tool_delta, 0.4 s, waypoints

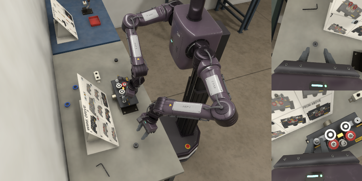R -77 1113 855, -42 91 3, 6 -1 100, 22. L 26 1104 586, -39 90 -19, -44 0 90, 50. Base. Camera 1224, 0 77 63, 100 0 0

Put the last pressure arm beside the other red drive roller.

R496500507500500500478 L500500499500500500500 B500500500
